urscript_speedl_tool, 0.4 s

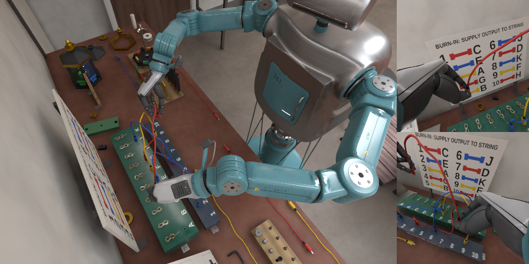R -152 679 538, 25 85 -47, -88 0 -47, 1, tips 15 35 124, 16 59 125, 7 44 66. L -122 633 244, -51 81 29, 79 32 53, 1, tips 15 -34 124, 16 -56 126, 7 -45 63. Base. Camera 890, -1 83 56, 100 2 0

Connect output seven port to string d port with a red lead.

speedl(in_tool([-0.014, 0.022, 0.141, 0.00, 0.18, 0.00]), a=5) # right
rq_move(255) # right
set_thumb([0.000, 0.000, 0.000]) # right
set_index([0.000, 0.000, 0.000]) # right
set_middle([0.000, 0.000, 0.000]) # right
speedl(in_tool([-0.047, 0.075, 0.197, -0.22, 0.24, -0.17]), a=5) # left
rq_move(254) # left
set_thumb([-0.001, 0.015, 0.005]) # left
set_index([-0.002, -0.014, 0.005]) # left
set_middle([0.000, 0.000, 0.000]) # left
set_base([0.000, 0.000, 0.000])
